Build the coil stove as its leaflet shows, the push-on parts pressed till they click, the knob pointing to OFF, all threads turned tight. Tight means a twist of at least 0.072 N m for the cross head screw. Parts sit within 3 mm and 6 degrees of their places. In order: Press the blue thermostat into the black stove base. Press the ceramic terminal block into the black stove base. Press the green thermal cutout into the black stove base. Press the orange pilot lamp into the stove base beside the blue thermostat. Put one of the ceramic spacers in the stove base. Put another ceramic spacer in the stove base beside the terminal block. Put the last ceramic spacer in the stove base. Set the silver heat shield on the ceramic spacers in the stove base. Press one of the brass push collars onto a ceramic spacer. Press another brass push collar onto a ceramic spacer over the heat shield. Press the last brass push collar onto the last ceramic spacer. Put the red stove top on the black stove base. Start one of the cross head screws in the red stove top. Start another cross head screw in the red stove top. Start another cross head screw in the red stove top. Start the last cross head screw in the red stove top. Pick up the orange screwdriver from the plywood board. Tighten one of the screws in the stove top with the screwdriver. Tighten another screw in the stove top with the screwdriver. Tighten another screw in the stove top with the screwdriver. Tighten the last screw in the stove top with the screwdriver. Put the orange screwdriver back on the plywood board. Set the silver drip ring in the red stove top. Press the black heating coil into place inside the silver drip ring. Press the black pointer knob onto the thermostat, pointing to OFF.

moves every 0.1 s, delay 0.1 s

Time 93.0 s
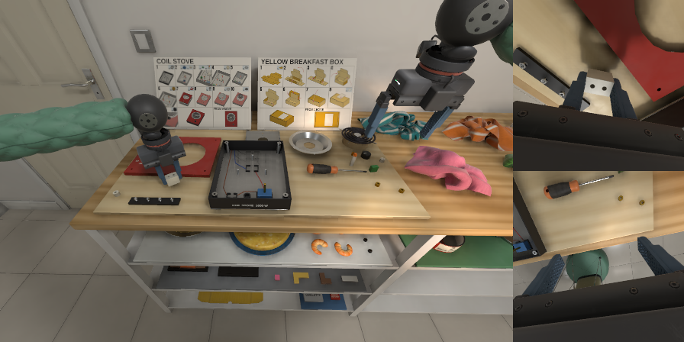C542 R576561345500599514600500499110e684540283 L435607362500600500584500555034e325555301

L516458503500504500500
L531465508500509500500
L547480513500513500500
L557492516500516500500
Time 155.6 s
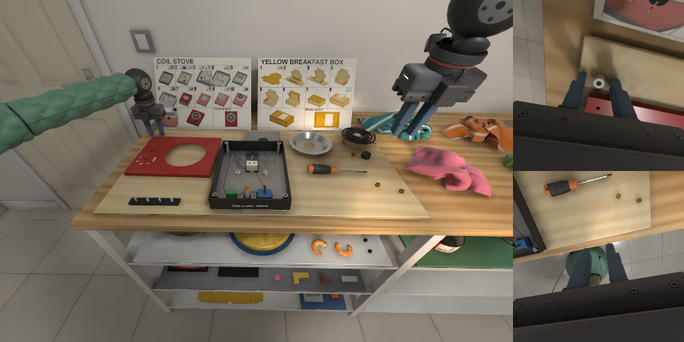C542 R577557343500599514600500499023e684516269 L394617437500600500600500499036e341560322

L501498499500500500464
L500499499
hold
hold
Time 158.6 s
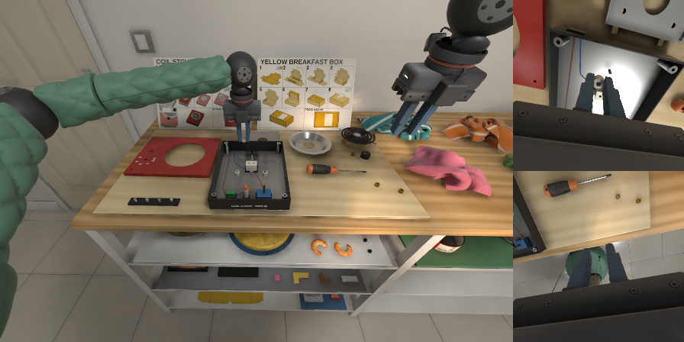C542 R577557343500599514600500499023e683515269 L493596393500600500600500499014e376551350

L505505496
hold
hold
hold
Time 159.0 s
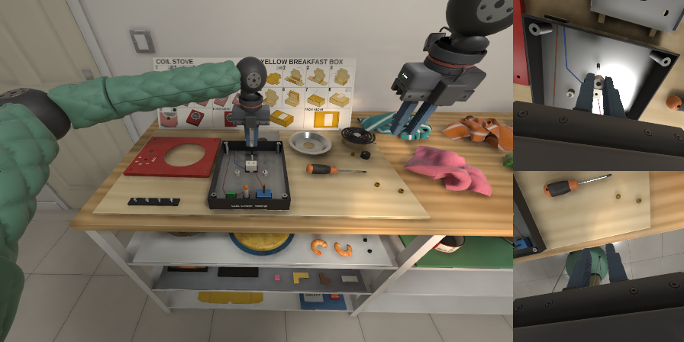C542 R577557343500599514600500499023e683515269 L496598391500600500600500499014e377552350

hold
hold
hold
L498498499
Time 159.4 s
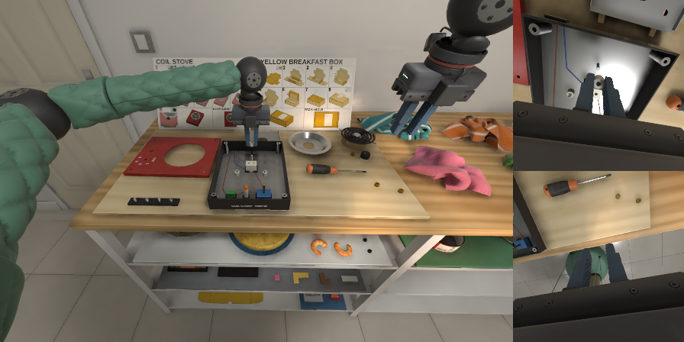C542 R577557343500599514600500499023e683515269 L496598392500600500600500499014e377552350

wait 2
L499499499
hold
L499503499
L499510499
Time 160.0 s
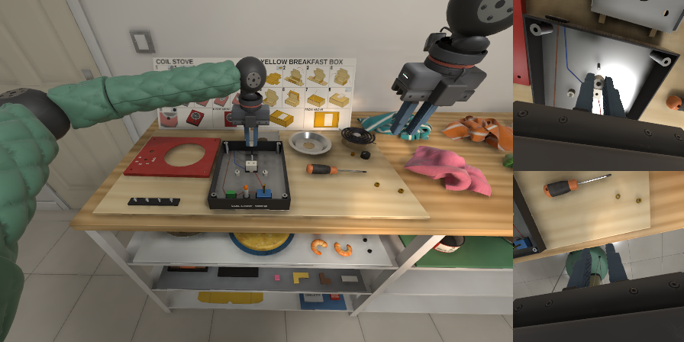C542 R577557343500599514600500499023e683515269 L496598392500600500600500499014e377552350

L499517499
L500521499
L500519499
L499514499
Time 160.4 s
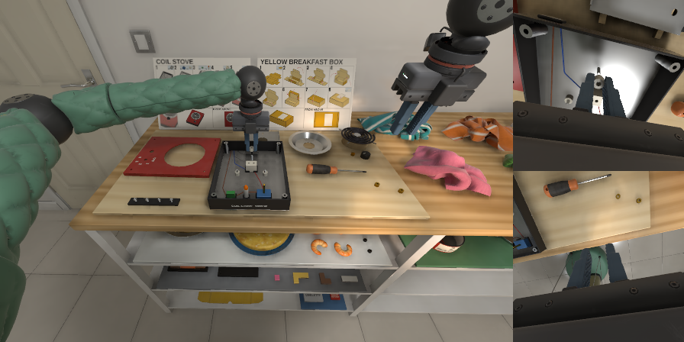C542 R577557343500599514600500499023e683515269 L496606392500600500600500499014e377557350

L499508499
hold
hold
hold
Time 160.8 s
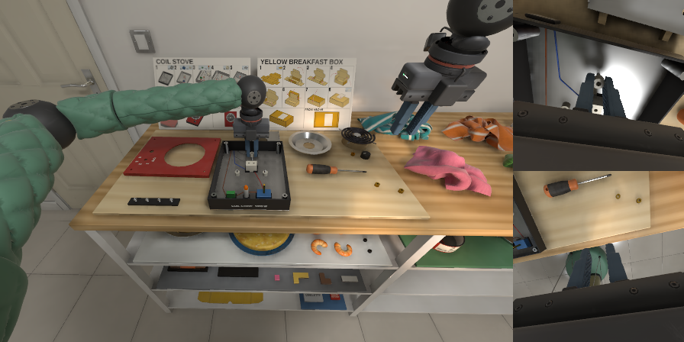C542 R577557343500599514600500499023e683515269 L496609392500600500600500499014e377558350

L499504499
L499509499e502505501
L499511499e502506501
L499507499e502506501
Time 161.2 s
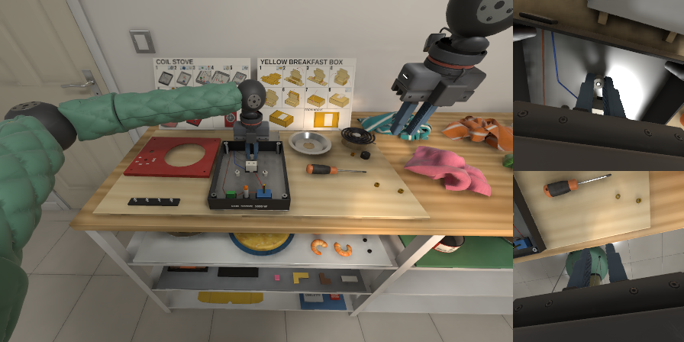C542 R577558343500599514600500499023e683515269 L496613392500600500600500499014e377559350

L499504499e502506501
Le504501502
hold
hold
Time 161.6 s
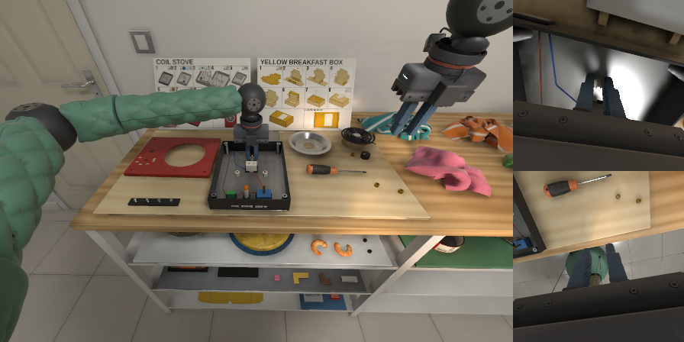C542 R577557343500599514600500499023e683515269 L496614392500600500600500499014e377559350

L499499499501500500510
L499499499501500500509
hold
hold
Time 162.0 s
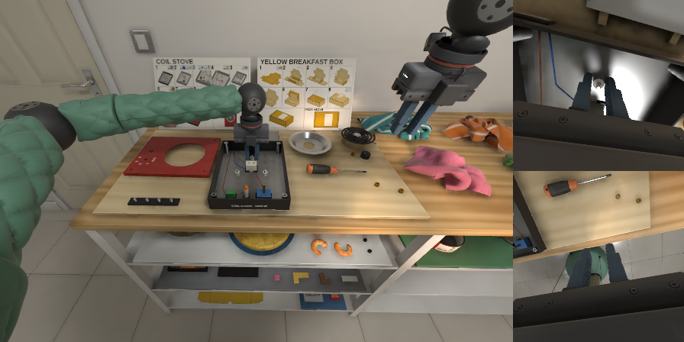C542 R577557343500599514600500499023e683515269 L496614392500600501600500499023e377559350

L499499499
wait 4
L499491499
L499481499
L499467500
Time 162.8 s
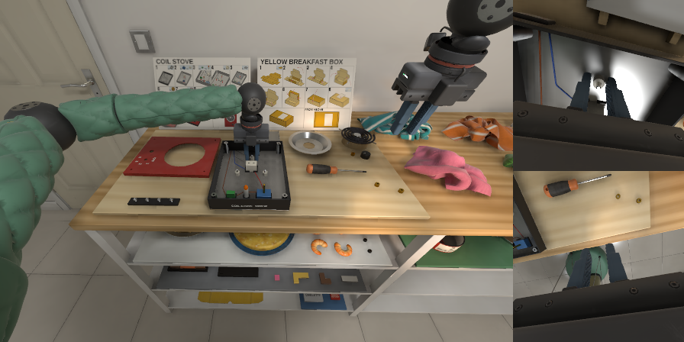C542 R577557343500599514600500499023e683515269 L496612392500600501600500499023e377558350

L499460503
L496458516
L493466531
L490477547e513489506
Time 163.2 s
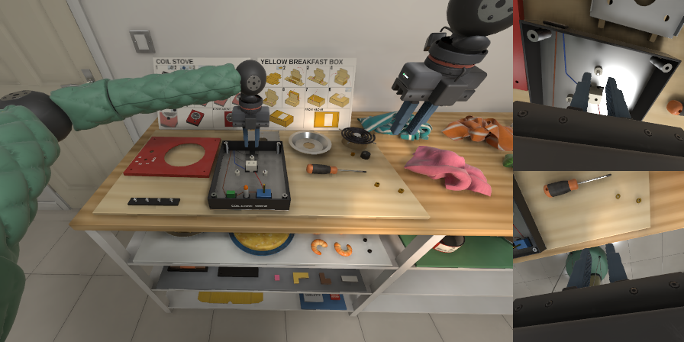C542 R577557343500599514600500499023e683515269 L495596397500600501600500499023e378551351

L488486555e517494508
L488491555e518497508
L489492548e520498509
L491493536
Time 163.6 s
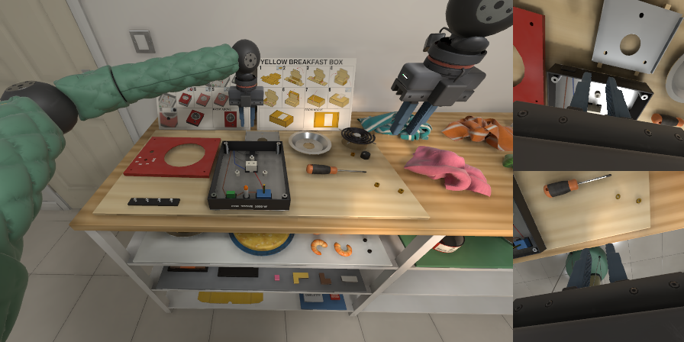C542 R577557343500599514600500499023e683515269 L491591419500600500600500499023e384548353

L494494523
L497497510
L498498503
hold
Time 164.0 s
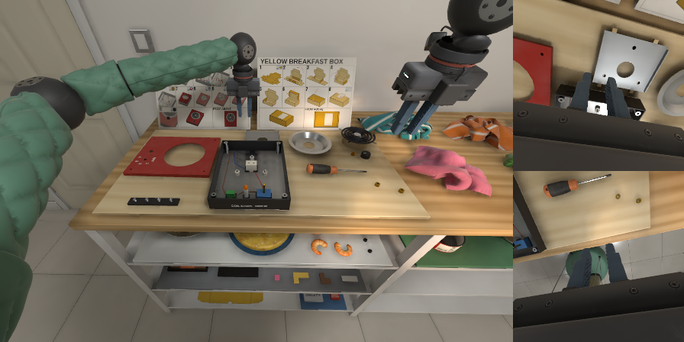C542 R577557342500599514600500499023e683515269 L489589427500600500600500499023e386547354

hold
L499505498
L499513498
L499522498
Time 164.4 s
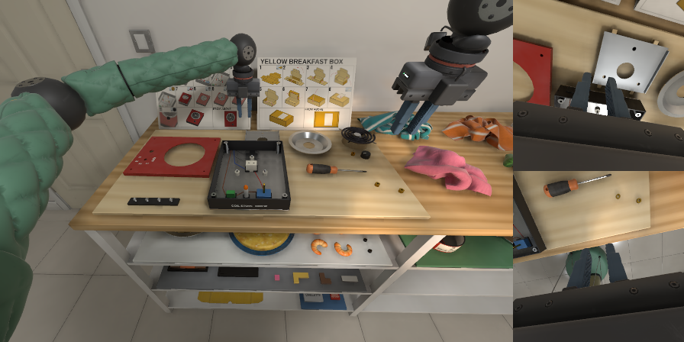C542 R577557343500599514600500499023e683515269 L489592427500600500600500499023e386549354

L499526499
L498530498e505516503
L498528498e503514502
L499527498500500499500e504515502
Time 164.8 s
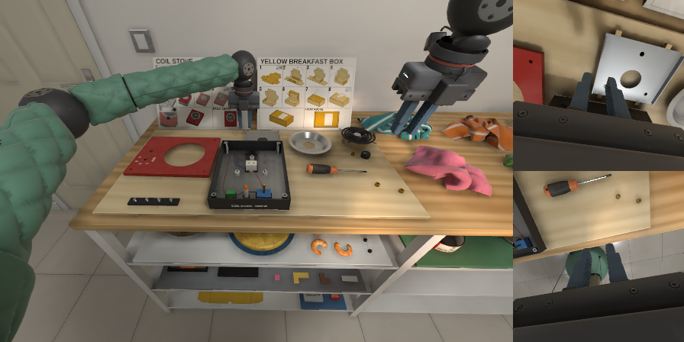C542 R577557343500599514600500499023e683515269 L489604427500600500600500499023e385554354

L499524499
L499519499
L499512499
L499506499
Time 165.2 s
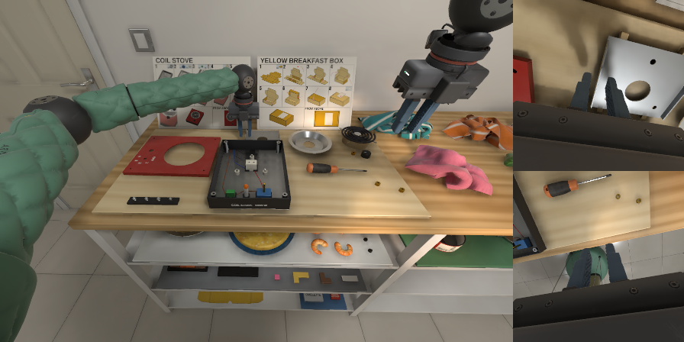C542 R577556343500599514600500499023e683515268 L489612427500600500600500499023e385558353

hold
hold
L499498499500500500477
hold
hold
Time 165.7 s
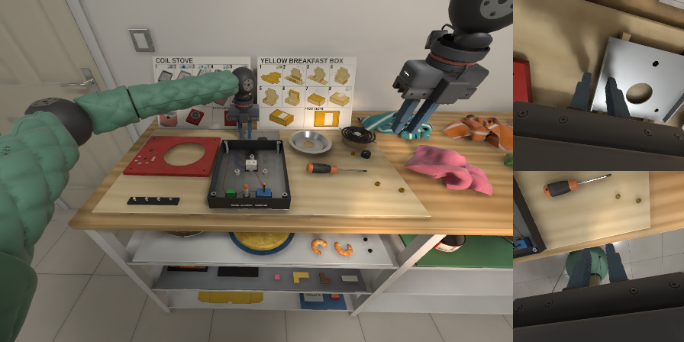C542 R577556343500599514600500499023e683515269 L489613427500600500600500499017e385558354

hold
hold
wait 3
L500491499
L500480498
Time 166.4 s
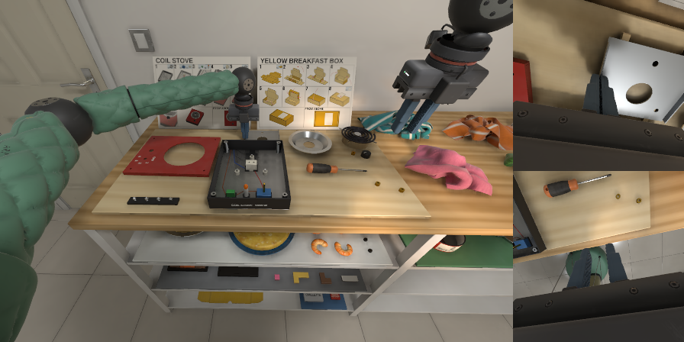C542 R577556343500599514600500499023e683515268 L489612427500600500600500499001e385558354

L499466497
L498457494e504482502
Re499495504 L494460480e493483497
L491471463e483490492
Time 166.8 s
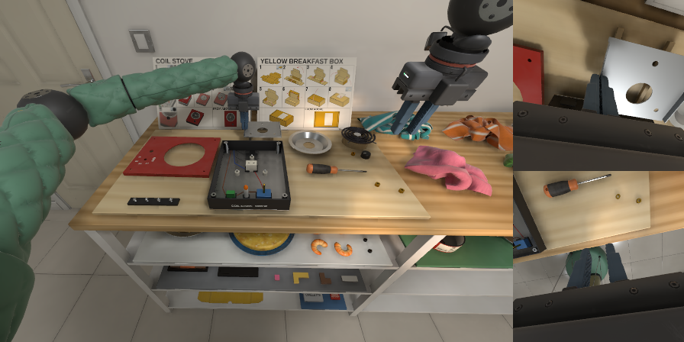C542 R577558342500599514600500499023e683515268 L488599423500600501600500499001e382552352

L488487451e476499488
L487492447e475502487
L486499445e475503486
L487499444
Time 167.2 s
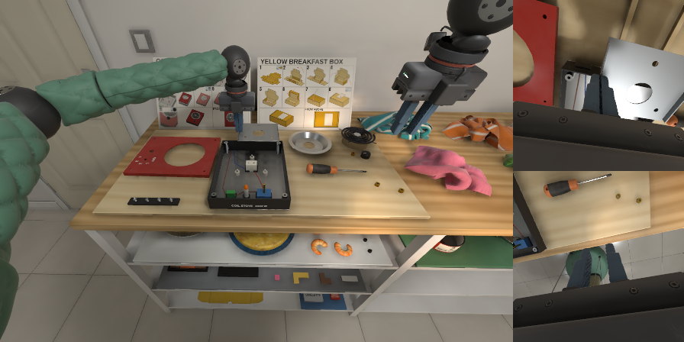C542 R577557343500599514600500499023e683515269 L483594403500600501600500499001e370550346

L488499446
L489500450
L492505464
L495508479
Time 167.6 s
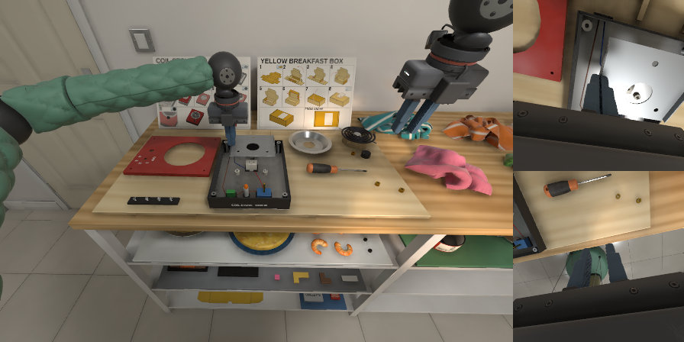C542 R577556343500599514600500499023e683515269 L479595384500600501600500499001e361551340

L497506490
hold
hold
hold
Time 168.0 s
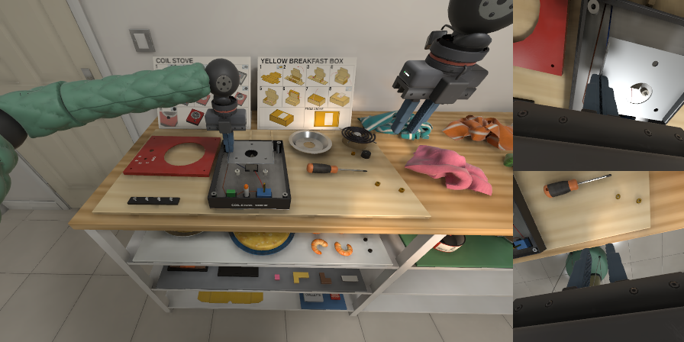C542 R577556343500599514600500499023e683515269 L479597382500600500600500499001e360552339

L499506499
L499514499e503506502
L499520499
L500520499
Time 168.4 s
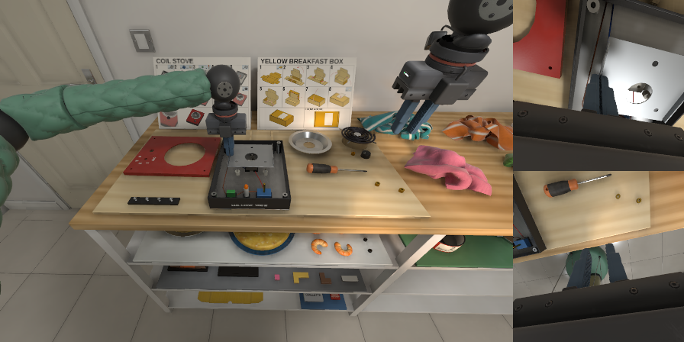C542 R577557343500599514600500499023e683515269 L479603382500600500600500499001e360554340

L500518499
L499511499
L499505499
hold
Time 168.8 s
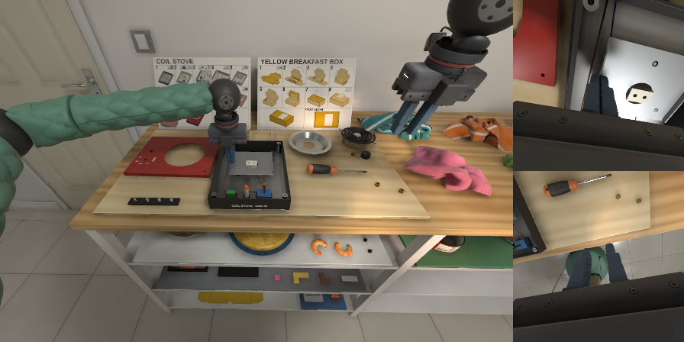C542 R577557343500599514600500499023e683515269 L479609382500600500600500499001e360557339

hold
L499498499
hold
L499501499
L499504499
hold
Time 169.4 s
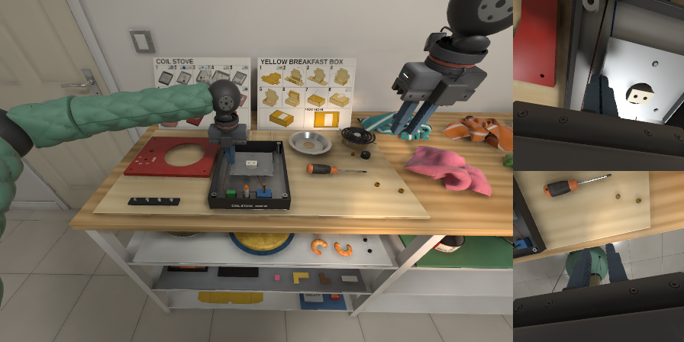C542 R577557343500599514600500499023e683515269 L479609382500600500600500499001e360558339

hold
hold
L499499499500500500514
hold
hold
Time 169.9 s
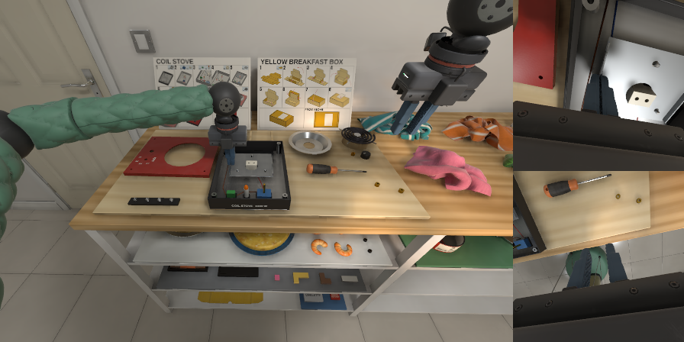C542 R577557343500599514600500499023e683515269 L479610382500600500600500499009e360558340

hold
hold
hold
R502504502499499499500 L500491499
R506512506498499499505 L499482499
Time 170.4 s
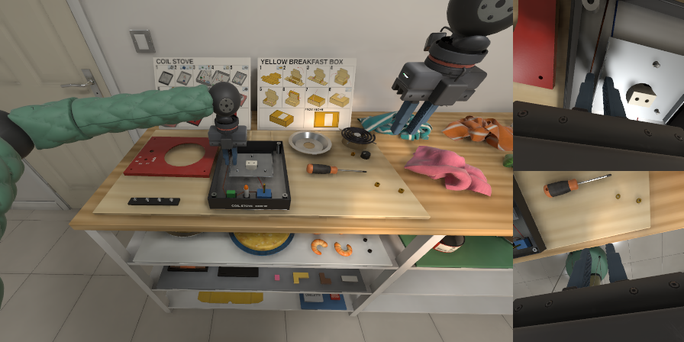C542 R578558343500599514600500499023e684515269 L479609382500600500600500499015e360558340

R511523512497499500500 L498470498
R516532517497498500510 L495462495e498484499
R520541522496497500500 L485458489501500500500e490481492
R522545524496497500500 L473460481502500500500e477483482
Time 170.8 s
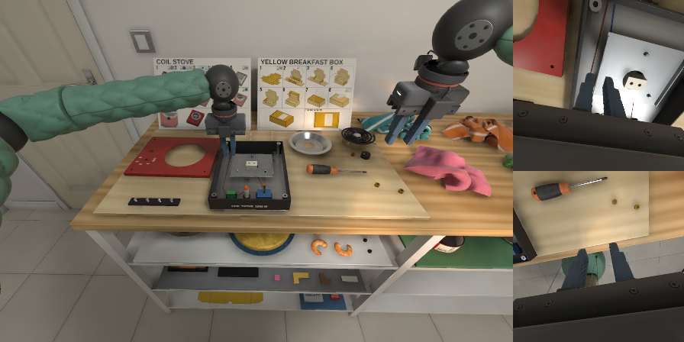C542 R584572351500600509600500502033e685522270 L476596380500600501600500499015e357552338

R522547525495497500500 L463465474503500500500e469488474
R521543525496497499500 L459465471503500500500e465487469
R519543521496497499500 L456467469503500500500e464489465
R514536515497498499500 L457469470502500500500e466491464
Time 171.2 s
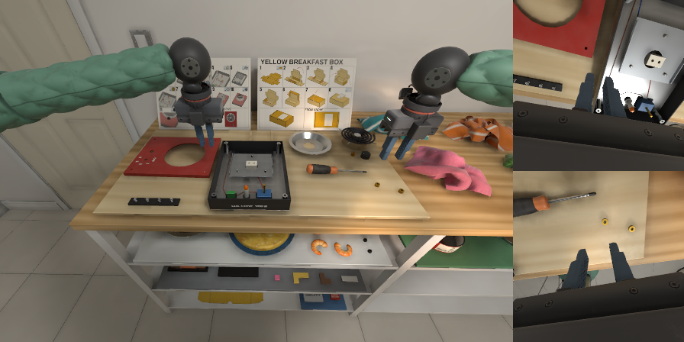C542 R593591361500600502600500506033e685528274 L461581369500600505600500499015e343545324

R509528508 L457468470503500500500
R503518503 L457469470503500500500
R500509499 L457469469503500500500
L457469469502500500500
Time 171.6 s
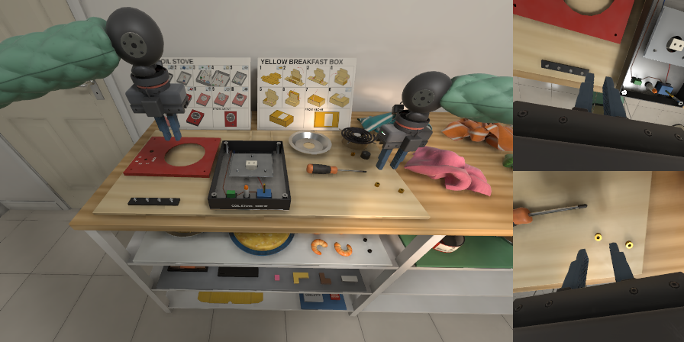C542 R596600363501600500600499507033e685531275 L443568356501599510600500499015e328542306

L460471472502500500500
L465475476502500500500
R499499500 L475482482
L484487488501500501500e492497484
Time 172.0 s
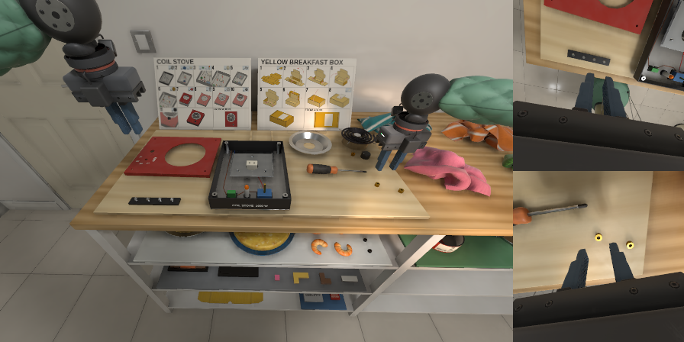C542 R596600364501600500600499507033e686531276 L429558347501599513600499498015e319541290

L492493494
L498497498
hold
hold
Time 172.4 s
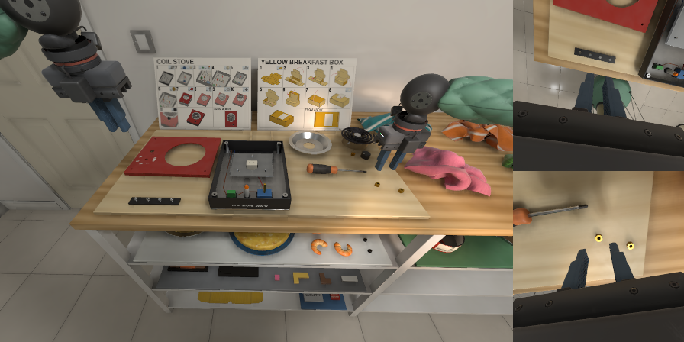C542 R596600364501600500600499507033e685531276 L427557346500599514600500498015e318540288

hold
hold
hold
L500499498
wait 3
R500504498 L500499499
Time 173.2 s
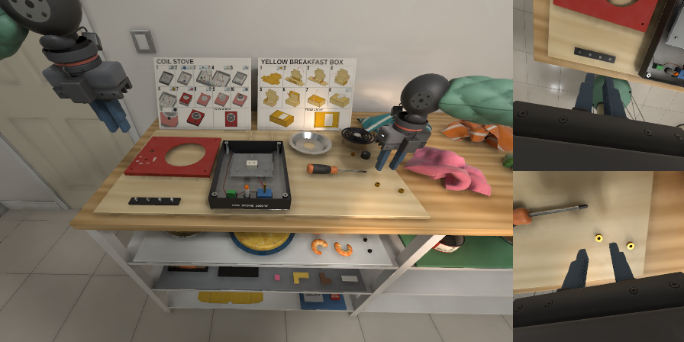C542 R596600364501600500600499507033e686531276 L427557345500599514600500498015e318540288

R500511497500499501500
R500519497
R501524497e498504507
R501525498e498504508
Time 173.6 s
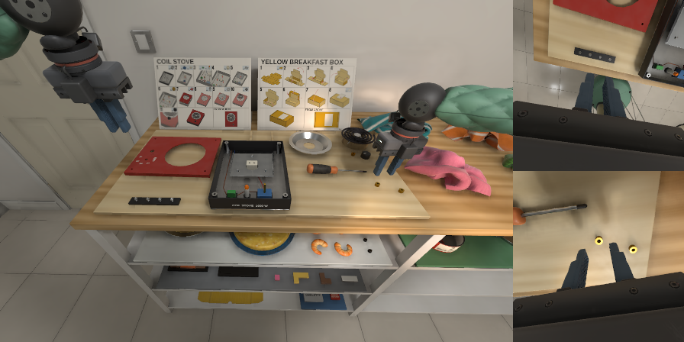C542 R596608363500600500600500508033e686533276 L427557345500599514600500498015e318540288

R500522499e497504509
R499518498e497505509
R499512499e497502508
R500505499
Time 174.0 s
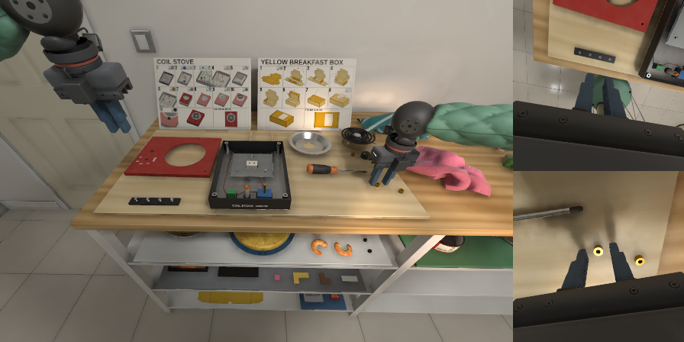C542 R596616363500600500600500508033e686535277 L427557345500599514600500498015e318540288

hold
hold
R500498499500500500467
hold
hold
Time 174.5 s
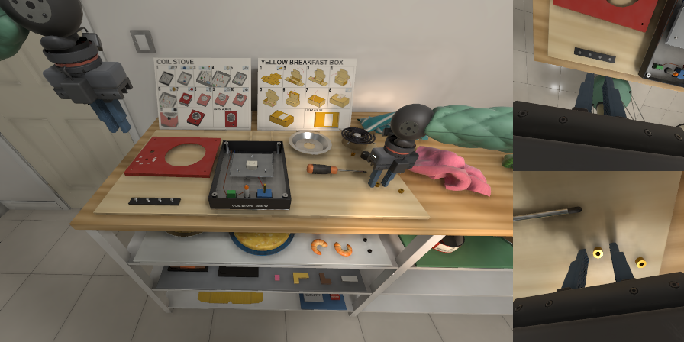C542 R596617363500600500600500508025e686535277 L427557345500599514600500498015e318540288

hold
R499499499
hold
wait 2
R500491499
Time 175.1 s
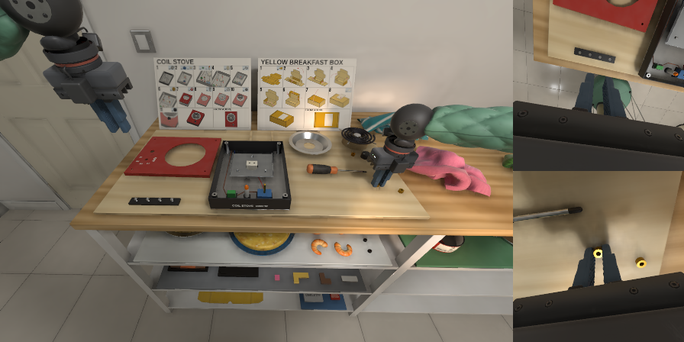C542 R596617363500600500600500508013e686535278 L427557345500599514600500498015e318540288

R500480499
R500466499
R497457499e497486501
R485458500500494500500e491480512
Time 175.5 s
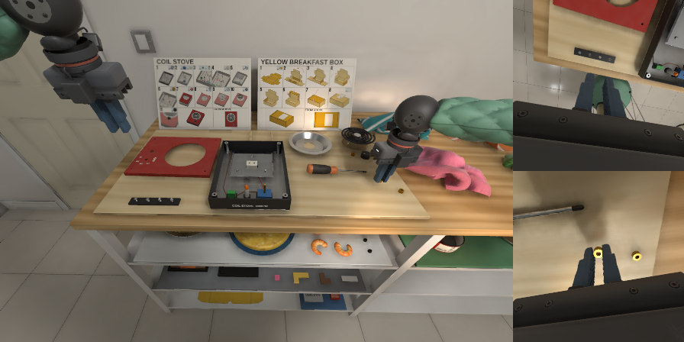C542 R596607363500600500600500508013e686532275 L427557345500599514600500498015e318540288

R469463503500487500500
R452478505500480499500
R440491506500475500500e469477552
R434498506500473500500e464478556
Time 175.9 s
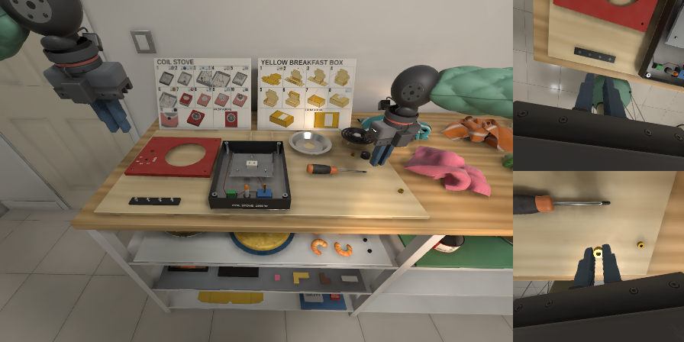C542 R581595365500600500596500529013e677523290 L427557346500599514600500499015e318540288

R436499506500473501500e460481555
R434499506500472501500e457484556
R436498506501472501500e455488553
R435498505501472501500e452491552
